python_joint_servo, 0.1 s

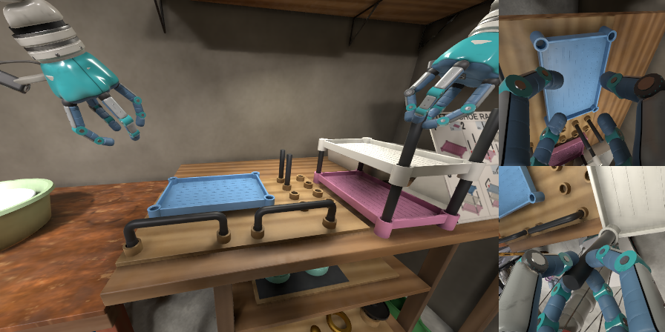R joints 68 122 -70 122 -51 59 -3, 343 -433 258, 26 37 -89, -93 -15 -33, 13, tips 0 -13 122, 14 0 122, 0 13 123, -12 0 122. L joints 96 47 -82 96 -98 61 110, 560 78 236, 42 -26 -87, 77 61 19, 50, tips 0 31 123, 32 0 123, 0 -31 124, -32 0 123. Torso joints 405. Base. Head -21 20. Camera 163 -33 279, 88 -34 -34, -36 -93 0
right.servo_j([1.180, 2.124, -1.214, 2.124, -0.888, 1.029, -0.057])
right.gripper.move(0.013)
right.move_thumb(0.000, -0.013, 0.122)
right.move_index(0.014, 0.000, 0.122)
right.move_middle(0.000, 0.013, 0.123)
right.move_ring(-0.012, 0.000, 0.122)
left.servo_j([1.683, 0.817, -1.426, 1.675, -1.717, 1.059, 1.922])
left.gripper.move(0.050)
left.move_thumb(0.000, 0.031, 0.123)
left.move_index(0.032, 0.000, 0.123)
left.move_middle(0.000, -0.031, 0.124)
left.move_ring(-0.032, 0.000, 0.123)
torso.move(0.405)
base.move(0.000, 0.000, 0.000)
head.move(-0.367, 0.343)

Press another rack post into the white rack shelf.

right.servo_j([1.180, 2.131, -1.220, 2.126, -0.878, 1.022, -0.067])
right.gripper.move(0.000)
right.move_thumb(0.000, 0.013, 0.103)
right.move_index(-0.022, 0.000, 0.092)
right.move_middle(0.000, -0.024, 0.092)
right.move_ring(0.021, 0.000, 0.094)
head.move(-0.365, 0.343)
